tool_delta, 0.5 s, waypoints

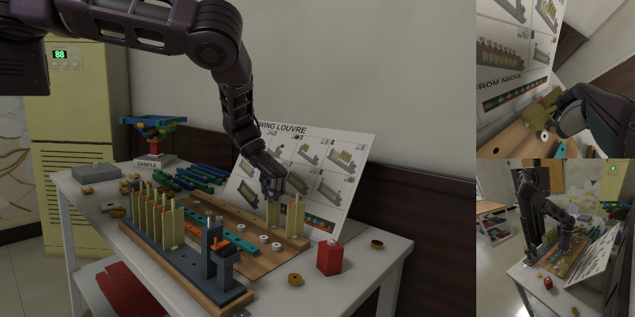R 91 255 666, 0 100 0, 86 0 -52, 5, tips 13 25 104, 20 44 105, 6 41 105, -8 34 55, -18 33 50. Base. Camera 1143, 1 23 97, 100 -2 0

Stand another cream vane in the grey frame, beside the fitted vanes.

R500500476500500500495t501514496i498494497m499494497r499500498l500500498 B500500500
